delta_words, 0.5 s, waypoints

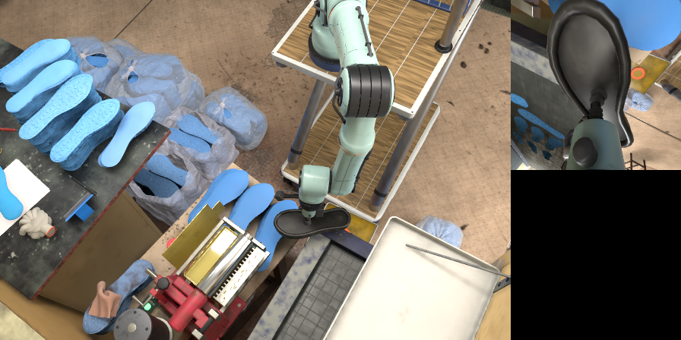R 32 1289 477, -11 95 -28, -2 28 96, 0. Camera 1475, -9 88 46, 100 10 0

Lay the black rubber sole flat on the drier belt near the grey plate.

R right 40 near 109 tipaway 1 ccw 20
